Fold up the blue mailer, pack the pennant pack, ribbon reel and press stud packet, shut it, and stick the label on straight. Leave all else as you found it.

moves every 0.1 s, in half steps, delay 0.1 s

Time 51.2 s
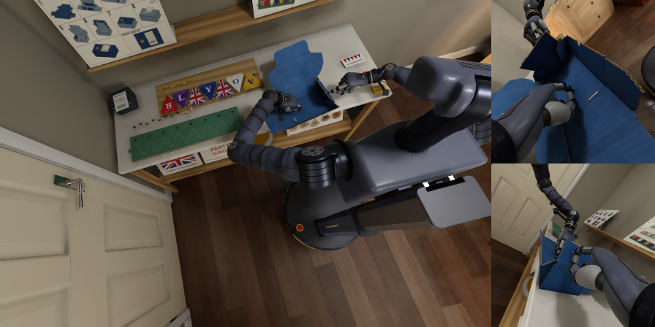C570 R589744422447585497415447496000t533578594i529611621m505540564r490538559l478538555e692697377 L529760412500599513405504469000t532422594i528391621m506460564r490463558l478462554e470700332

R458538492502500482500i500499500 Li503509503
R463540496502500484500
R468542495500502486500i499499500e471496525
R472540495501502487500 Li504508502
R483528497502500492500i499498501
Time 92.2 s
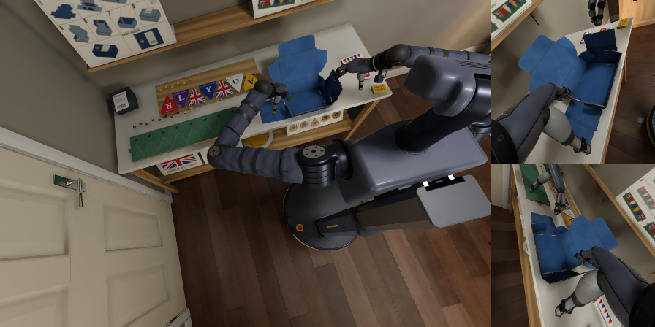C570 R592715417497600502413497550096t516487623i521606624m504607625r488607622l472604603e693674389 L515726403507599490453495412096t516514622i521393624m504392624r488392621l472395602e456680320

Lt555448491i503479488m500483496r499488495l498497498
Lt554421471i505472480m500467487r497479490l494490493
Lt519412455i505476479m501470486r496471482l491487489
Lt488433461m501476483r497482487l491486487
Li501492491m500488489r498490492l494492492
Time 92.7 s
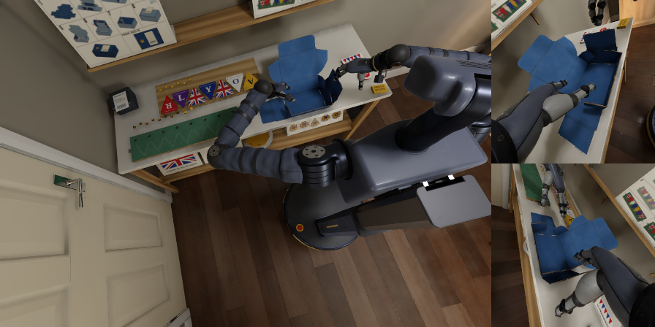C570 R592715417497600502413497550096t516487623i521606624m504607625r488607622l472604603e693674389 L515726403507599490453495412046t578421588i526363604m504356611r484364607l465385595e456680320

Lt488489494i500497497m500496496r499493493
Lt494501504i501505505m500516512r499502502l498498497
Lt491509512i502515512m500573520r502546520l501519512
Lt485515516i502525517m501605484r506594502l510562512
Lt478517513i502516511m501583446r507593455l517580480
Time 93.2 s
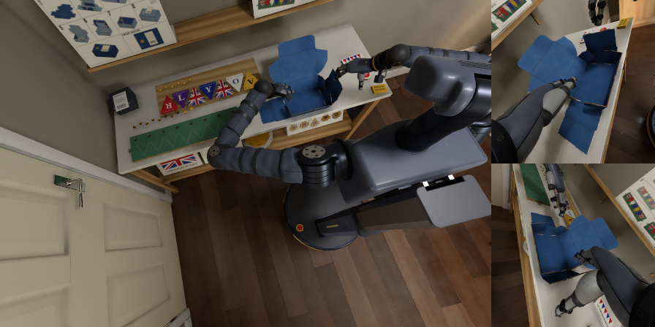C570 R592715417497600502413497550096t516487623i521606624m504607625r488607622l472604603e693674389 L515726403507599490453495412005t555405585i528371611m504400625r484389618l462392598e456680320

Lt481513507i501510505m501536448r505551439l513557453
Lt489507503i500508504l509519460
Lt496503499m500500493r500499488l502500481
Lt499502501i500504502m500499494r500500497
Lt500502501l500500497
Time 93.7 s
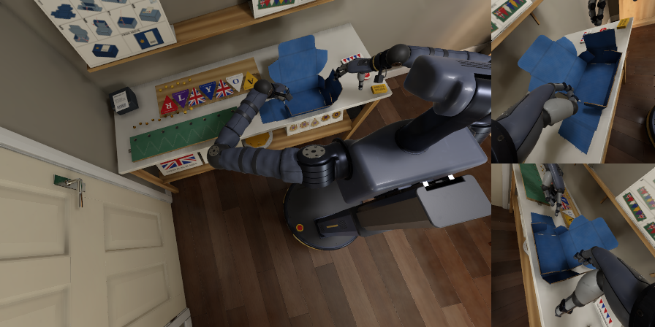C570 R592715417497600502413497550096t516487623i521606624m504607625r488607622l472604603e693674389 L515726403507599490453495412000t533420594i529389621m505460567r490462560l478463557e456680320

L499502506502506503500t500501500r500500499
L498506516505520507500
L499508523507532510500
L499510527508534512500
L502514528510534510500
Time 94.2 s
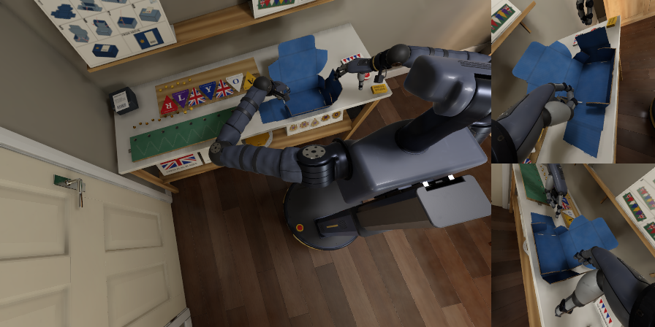C570 R592715417497600502413497550096t516487623i521606624m504607625r488607622l472604603e693674389 L515728407500600494439495421000t533422594i529390621m505460564r490463559l478463555e457681323

L504516527510536508500
L506518527509536506500
L511522527511536505500
R494506495500504500500 L515524526509536503500e516510528
R484518480499512498500 L519528524508536502500
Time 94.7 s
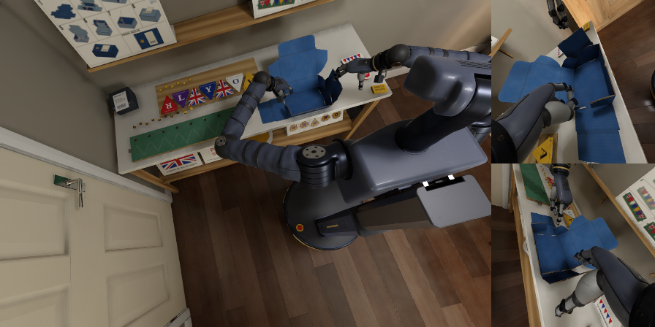C570 R592715417497600502414496550096t516487623i521606624m504607625r488607622l472604603e693674389 L516733415494600504416497445000t533422594i529390621m505460564r490463559l478463555e462685331

R474528469499516498500 L524534525507536500500
R469530465499518498500 L530546526506534498500
R471530464499518498500 L533558524506528498500
R472528466499518498500 L537570518504516499500
R472530466499518498500 L532574512
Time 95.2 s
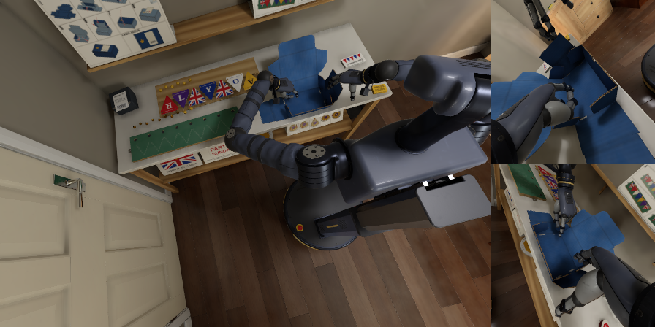C570 R585723408499600501422498563096t516487623i521606624m504607625r488607622l472604603e686680392 L524746422497599511404500472000t533422594i529390621m505460564r490463559l478463555e470691340

R471530464499518498500 L521572505
R475524471499516498500 L507562500
L497548495
R498502497 L497530485
L506526474e490502485
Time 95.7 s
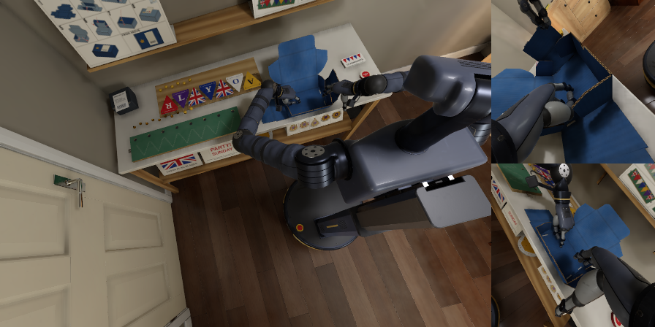C570 R579728401500600500431500572096t516487623i521606624m504607625r488607622l472604603e677689394 L528760423498599513404502473000t533422594i528387620m505460564r490463559l478463555e476698342

L516522467
R499500503 L518518463i502506502
L519516460i503508503
L518514459i506508503
L518514459i508509503
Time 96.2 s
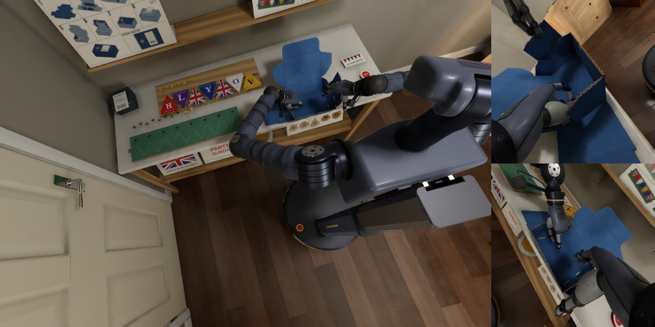C570 R579728402500600500431500572096t516487623i521606624m504607625r488607622l472604603e677689394 L532761415499599513404503472000t533422594i523383618m505460564r490463559l478463555e473699337

L519514460i508512504
L514514467i508510504
L506514477i506509504
Li506510504
Li506513504
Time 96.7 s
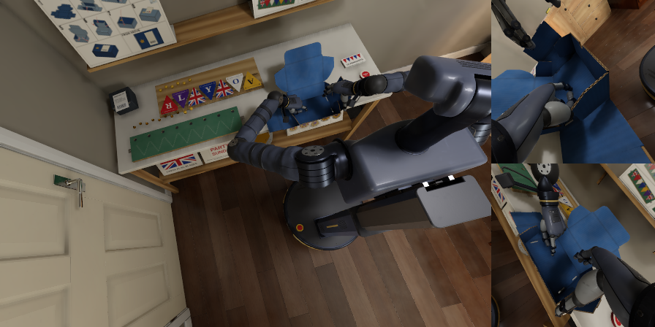C570 R579728402500600500431500572096t516487623i521606624m504607625r488607622l472604603e677689394 L535761409500599513404503472000t533422594i528385619m505460564r490463559l478463555e471699333

Li505514505
Li505514505
Li505515505
Li505516505
Li504517505
R501500502 Li504517505
Li504518505
R500500500 Li504518505
Li503519505
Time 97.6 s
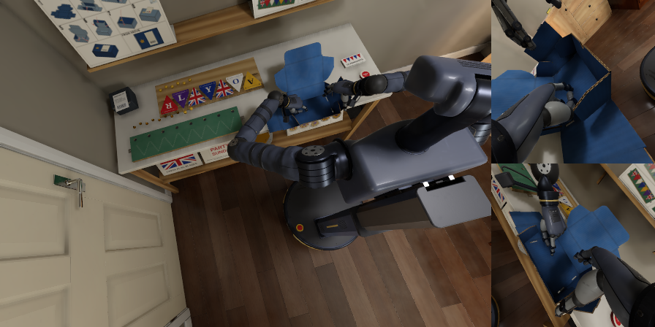C570 R580728402500600500431500572096t516487623i521606624m504607625r488607622l472604603e677689394 L536760409500599513404504472000t533422594i529387620m505460564r490463559l478463555e471699333

Li503519505
hold
Li502519505
Li502520505
hold
Li502520505
Li502520505
hold
Li502521505
hold
Li501521505
hold
hold
hold
hold
hold
hold
Li500521505
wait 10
R482532481500502500500
R465564463e461542495
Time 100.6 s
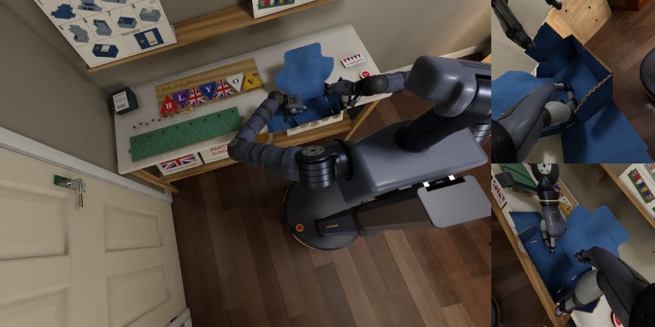C570 R580728402500600500431500572096t516487623i521606624m504607625r488607622l472604603e677689394 L536760409501599513404504472000t533422594i529390621m505460564r490463559l478463555e471699333

R469584473499502498500e469546490
R483590492e486542480
R493582505e498532479
R495566513e499522484
R493550522e499514491
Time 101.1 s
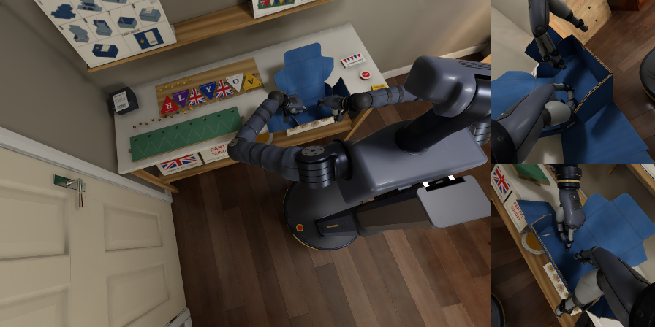C570 R574749397500600500432501573096t516487623i521606624m504607625r488607622l472604602e671699391 L536760409501599513404504472000t533422594i529391622m505460564r490463559l478463555e471699333

R491540530e495508496
R493528529e494504499
R494522523t499501500e496502501 Li501519505
R496524515
R499528506 L491518494
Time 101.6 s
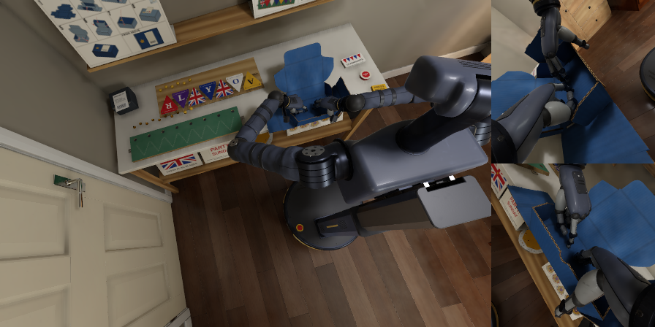C570 R572758403500600500432500573096t516487623i521606624m504605625r488607622l472604602e670701390 L536760409500599513404504472000t533422594i529391622m505460564r490463559l478463555e471699333

R502528503 L497502499
R502526503m500505501 L502482506496502508500i501518504
Rt500501500m500506502 L497448502495494506500i500517503
Rm500507502 L493418493495486503500i499501500
Rm500509502 L486414476496478501500i500489498
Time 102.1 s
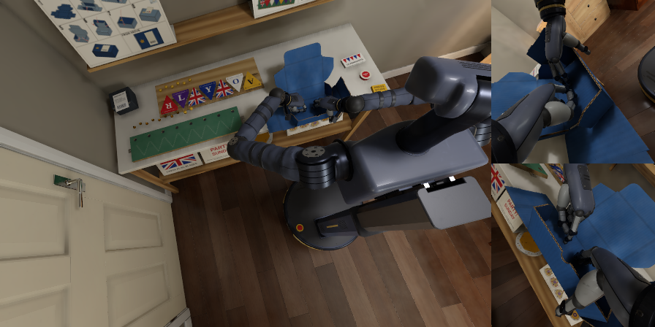C570 R571759404497600503432496573096t515488623i521606624m504601624r488607622l472604602e670702389 L536754409498599511404501470000t533422594i529409626m505460564r490463559l478463555e470697335

Rm500511501 L480424467494470499500i500487497
Rm500511501 L472448473492466498500i499489497
Rt500501500m500512501 L465466485489466498500i499491497
Rm500513500 L467478491486468497500i500493498
Rt500501500m500514500 L470480491486468497500
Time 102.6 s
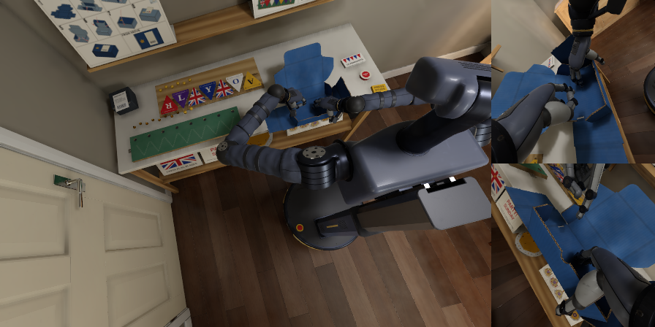C570 R572759404497600504432495573096t515489623i521606624m504602625r488607622l472604602e670703389 L531736401496600505416499445000t533422594i528394623m505460564r490463559l478463555e461688327

L473482492488468496500e485480481
L477484491489468495500e485480481
Rm500503500 L482490491488468493500
Rm500499501 L484494491488466493500
Rt500501500m500497501 L489496495490466492500
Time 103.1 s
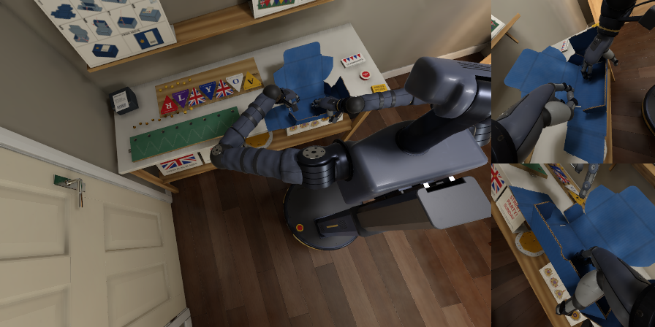C570 R572759404497600504432495573096t515490623i521606624m504615624r488607622l472604602e670703388 L524731397501600493437495423000t533422594i529390622m505460564r490463559l478463555e458684321

Rt500502500m500495502 L493500497492468491500
Ri501500500m500494502 L498502497493468493500
Rm500492502 L499504496493468493500
Rm500491503 L501506497493466490500
Rm500490503 L501508497493466490500
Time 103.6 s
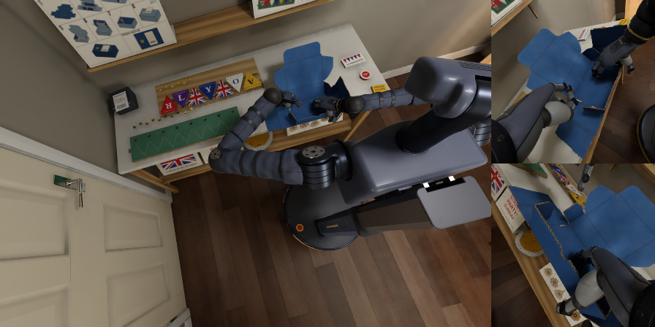C570 R571759404497600504432495573096t516492623i521605624m504614624r488607622l472604602e670703389 L523730395511599487463492407000t533422594i529390622m505460564r490463559l478463555e457683318

Rm500489504 L503508498496468491500
Rm500487504 L507510500496468491500
Rm500486503 L508514502496466491500
Rm500485503 L510516500498468489500
Rm500484503 L507510503498482494500
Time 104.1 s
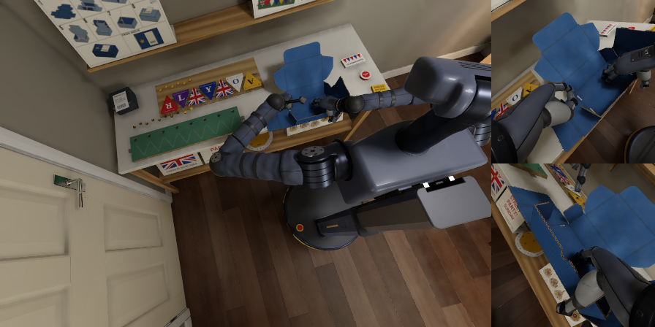C570 R571759404497600504432495573096t515492623i522606624m504613624r488607622l472604602e670703389 L525732394524596489494490401000t533422594i529390622m505460564r490463559l478463555e457686315

Rm500484503 L502504503499494498500
Rm500483503
Rm500482503
Rm500481503
Rm500480503
Rm500479503
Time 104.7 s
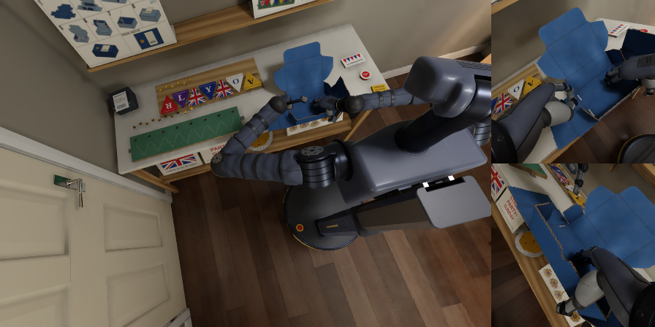C570 R571759405497600504431495573096t515492623i522606624m504611624r488607622l472604602e670703389 L526733394528596490502489401000t533422594i529390622m505460564r490463559l478463555e458688315

hold
Rm500478503
Rm500477503 L501502504
hold
Rm500476503
Rm500475503
hold
Rm500474503 Lt500502503i499499499m500500501
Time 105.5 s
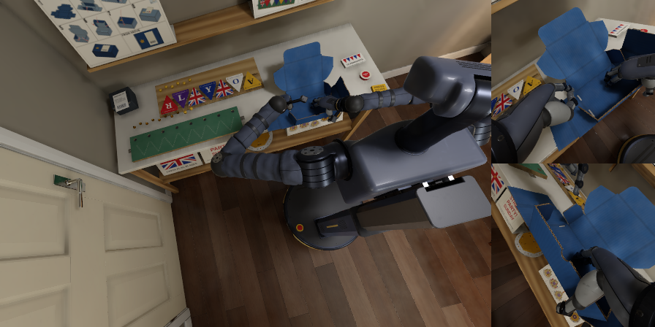C570 R571759405497600504431495572096t515491623i522606624m504610624r488607622l472604602e670703389 L526734394528596490502489401000t533422594i529390622m505460564r490463559l478463555e458688315

Rm500473503 Lt501519519i498494496m500499514r500500505l500500501
Lt495560532i495487491m499480540r499494531l501502516
Rt501501501m500473503 Lt491594517i494483488m499440548r497460554l497483544
Lt484589495i495487490m499420530r496420542l493438544
Lt486558481i497493494m500437505r497421515l490415513
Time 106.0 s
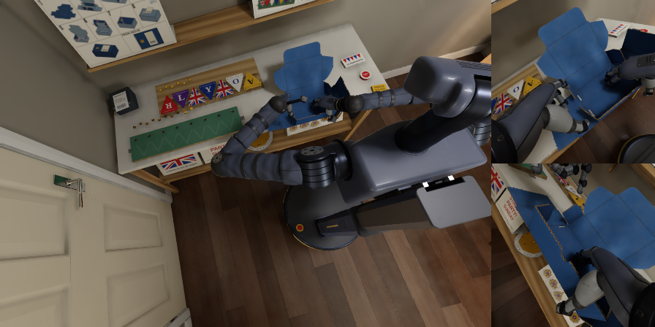C570 R571759405497600504431495572096t516491623i522606624m504607625r488607622l472604602e670703389 L526734394528596490502489401082t527496625i523375611m504422614r488442607l477458590e458688315

Lt492526485m500469494r501452494l495435487
Rt500501500m500475502 Lm500485493r501483493l500474483
Rt499500500 Lt500502497r501490494l501492492
Lt501498502i500502501m500500501r500497500l501498498
L487502516498500497500t500481513i500510508m500512509r500508508l501508508
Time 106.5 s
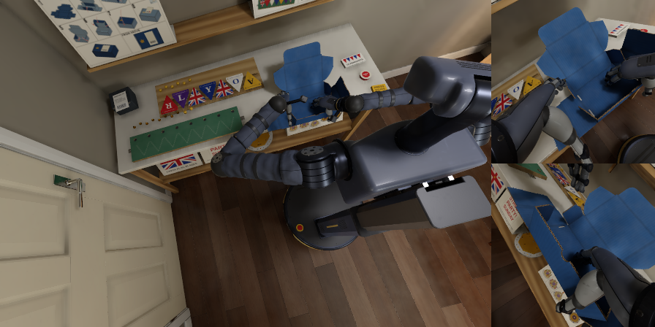C570 R571759405496600504431494572096t516492623i522606624m504606626r488607622l472604602e670703389 L526734394528596490502489401096t516537608i521370607m504370609r487372606l470378587e458688315

L468506539493498490500t499488509i500511510m500512510r500511509l502510510
Rm500476502 L458508553492496484500t499489506i500511509m500512509r500513509l501511510
L461510556490494482500i500513508m500511507r500506504l500505504
Rm500477501 L463512556491492480500t500497501i500507504m500505503r500505503l500504503
L468512556491488477500t500497501i500506503m500504502r500504502l500503502
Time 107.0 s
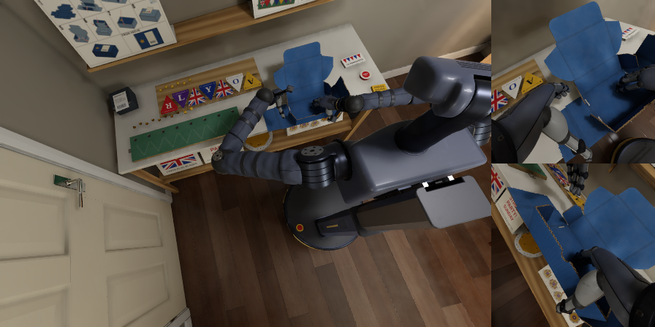C570 R571759405496600504431494572096t516492623i522606624m504605626r488607622l472604602e670703389 L518735405540591485503482402096t515521618i521387620m504388622r487386618l472390599e458688318

L477514547492482474500t500495503i500503502r500504502l500502501
Rm500478501 L489518534495478472500t500498501i500504502m500503502e508512504
L508518516499476474500t500506496i500500501m500500501r500500501
L530516501501476477500t500499501i500499500r500500501
L544510494503478483500t500498501r500501500
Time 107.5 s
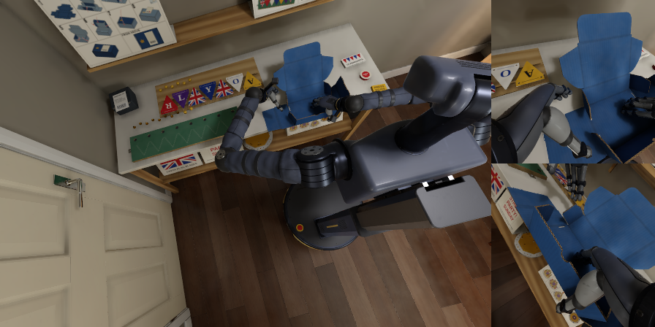C570 R570759405497600504431495572096t516492623i522606624m504605625r488607622l472604602e670702389 L516739414563577490516475404096t515520619i521390623m504391624r488389620l472393600e461691320

Rm501479502 L547506495504484488500t502495503i500501500r500501500
L543502500503492493500t500498501
L537500504
Rm500480502 L529502504
L527502504
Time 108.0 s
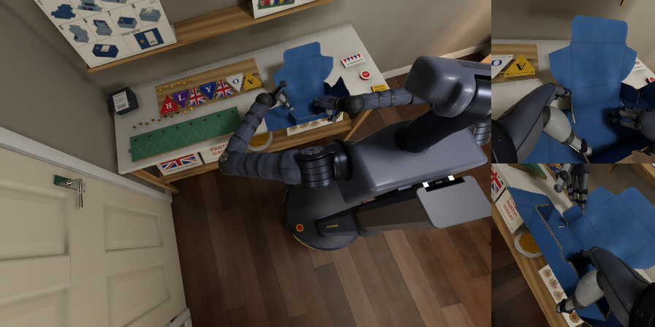C570 R571759405497600504431495573096t516492623i522606624m504605625r488607622l472604602e670703389 L528740414569572499523476406096t516516622i521395624m504390624r488390620l472393600e463696319

Rm500481502 L522504493m500501500
L516506482
L514506474i500496498m500501500
Rm500482503 L514506471i499495497m500501500
L517510469501496502500i499495497
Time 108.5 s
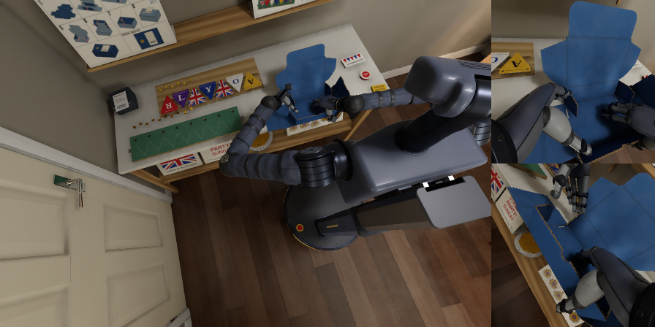C570 R571759405497600504431495573096t516492623i522606624m504605625r488607622l472604602e670703389 L533740409569572499523477406096t515515622i522394624m504390624r488390620l472393600e464697318

L523516470505492507500i499495496
L523520477506492508500i499495496
Rm501482502 L519522489505494507500i498496496
L511518498
L503514501i498500500
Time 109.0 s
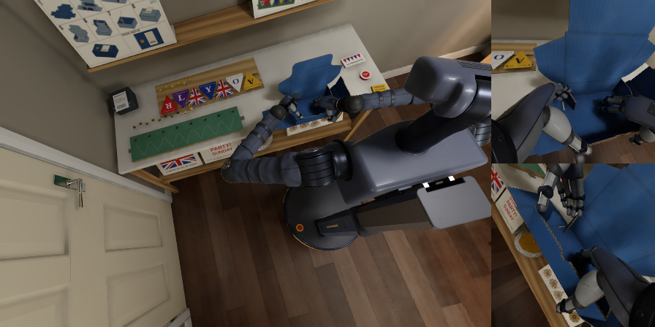C570 R571759405497600504431495573096t516492623i522606624m504606625r488607622l472604602e670703389 L538743404565575507530483406096t515516622i523386619m504391624r488390620l472393600e465701313

L499510503497500499500i497502501m501499500
Rm500482502 Li496504502
L498508501i496505503
Rm500483502 Li495505503
L500516500504498502500i495506503
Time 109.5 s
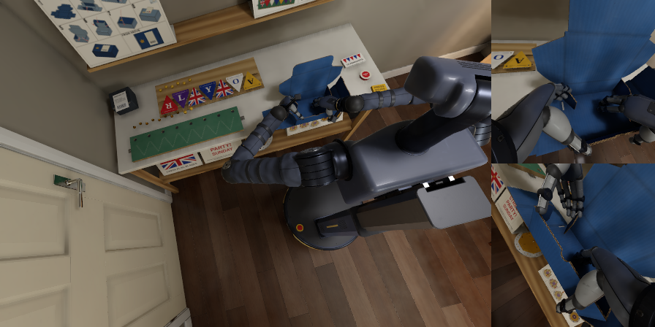C570 R571759405497600504432495573096t516492623i522606624m504606625r488607622l472604602e670703389 L538743404565575508530484406096t515516622i523387620m504392624r488390620l472393600e465702312

L501526497516498506500
L499530496523500509500i495505502m501497499e509518470
L499530496524500510500i494505502m501495499
Rt500498500 L499530498524500510500t499498500
Rt500496499 L497530499526498509500i494506502m501494499
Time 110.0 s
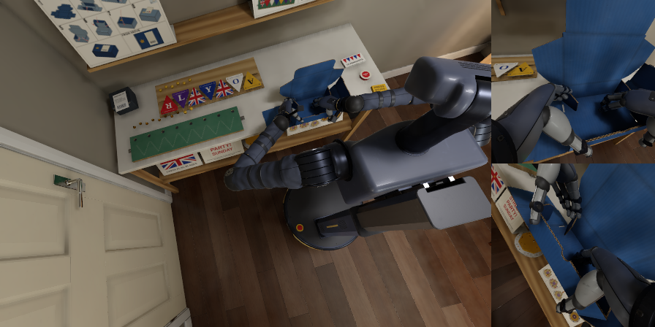C570 R571759405497600504431495573096t516492623i522606624m504606625r488607622l472604602e670703389 L538747403560576524530506405096t516517621i523389622m504393624r488390620l472393600e467706306

R508516494 L497528499517498508500t498497501i494507502m502494499
R509504492 Lt498497501i494507502m502494499
R508490487m501483502 Lt498497501i494508502m501494499
R509478482m501488501 Li494509502
R508460480m500500501 Li493510502
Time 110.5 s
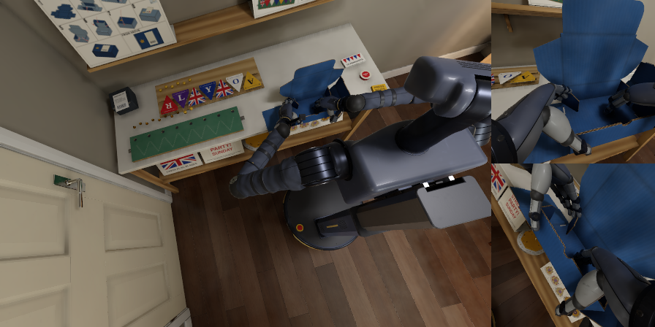C570 R572757402499600501432499573095t516488623i522606624m505591627r488607622l472604602e670702389 L538749403557575534530519407096t515515621i522388621m504392624r488390620l472393600e471711299

R507446478499500498500m499513499 L497514502i493510503
R508432483m499515498e504472517 Lt499499500i493511503m501493499
R508422490499498498500e504462524
R511412505500490500500e513450523 Lm501493498
R515404521501482502500m500502499e528440520 Lt499500500i494512503m501492498
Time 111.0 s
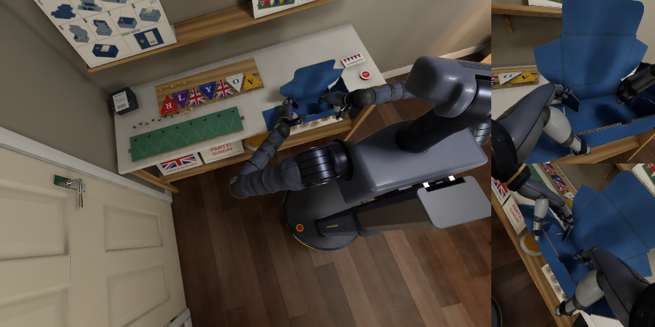C570 R575739398500600501430499572096t516488623i522606624m504605626r488607622l472604602e672696393 L538749403557575534530519407096t515514621i522389622m504392624r488390620l472393600e471711299

R529410531503476505500e551434507
R544426536506470508500m500501500e576432487 L497516502494500499500
R558454535507468510500 Li493512504m502491498
R571482534507466514500i499500500
R579500534507466517500 Lt500501500i493513504m502490498
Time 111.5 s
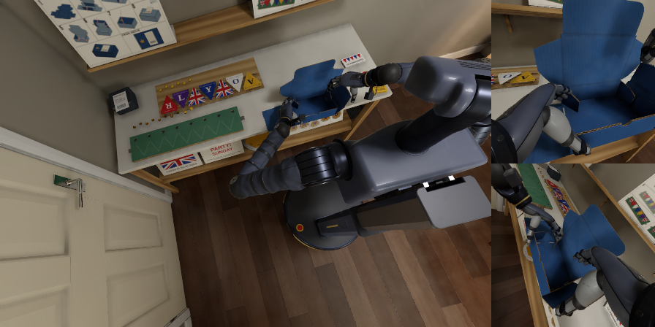C570 R586720406492600505415491551096t515488623i522606624m504607625r488607622l472604602e688679391 L538749403557575534530519407096t515515621i522389622m504392624r488390620l472393600e472711299

R580506535508468519500
R571510534505470518500 Li493514503
R559510530504474517500
R550510527504478517500 Lt500499500
R543516524505478518500 Li493514503m502490497
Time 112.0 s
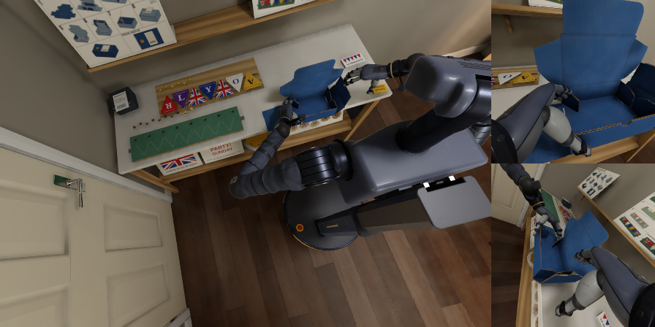C570 R605721414474596507407473525096t515488623i521606624m504607625r488607622l472604602e709669373 L538749403557575534530520407096t515516621i521390622m504392624r488390620l472393600e471711299

R536520524504476519500 Lt500498500
R530530526503474522500e499536488
R524546525501474526500
R520562525500474529500 Lt500498501i497505502m501497500r500505501l500504503
R515568526501476530500 Lt500494502i499504501m500501500
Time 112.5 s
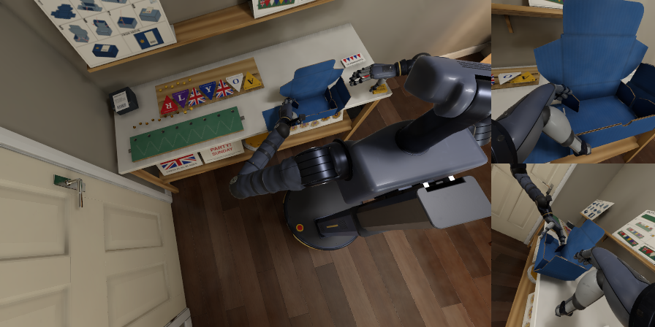C570 R613729420453588501412453504096t515488623i521606624m504607625r488607622l472604602e711675368 L538749403557575534530520407096t515514621i522391622m504391624r488391620l472393600e472711299

R510556518500482524500 Lt500488503i499507502m500503501
R503528508501492512500 Lt499490502i498507502
L497512499t499494502
L497512499496500501500t499498501i497506502r500501500l500501500
Lt499499501i497506503r500502500l500502501
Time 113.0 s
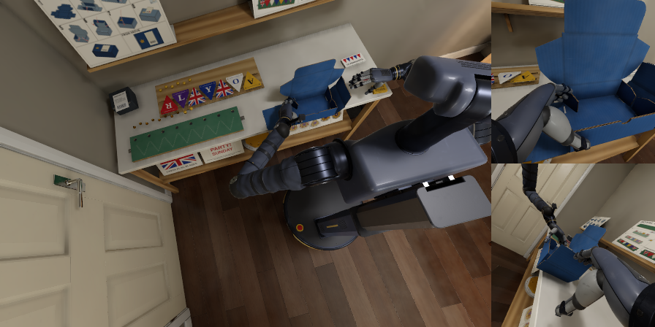C570 R614738423441581496420441494096t515488623i521606624m504607625r488607622l472604602e705687370 L538749403557575534530519407096t516508623i524389622m504394625r488395621l472397603e471711299

Lt499501500i497505502
Lt499498501i497509504m500505501r500503500l500502501
R496502501 Lt499497501i496510504r500506500l501504502
R477508499499500503500e488526496
R455514494499502506500e478548493 Lt500497501i496509503m500501500
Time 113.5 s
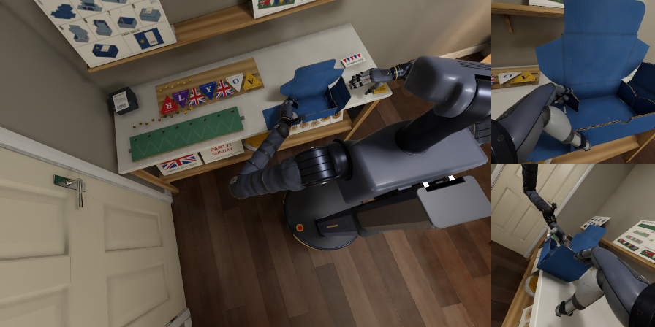C570 R614738422441581496419441494096t515488623i521606624m504607625r488607622l472604602e705687370 L538749403557575534530520407096t515509624i525390623m504399625r488401621l472401605e472711299

R449514493499502506500e477548494 Lt500498501
R452510494499502506500e478534500
R455510494499500506500 Lm500499500
R458508495501500504500
R458508495i501500500 Lt500498501
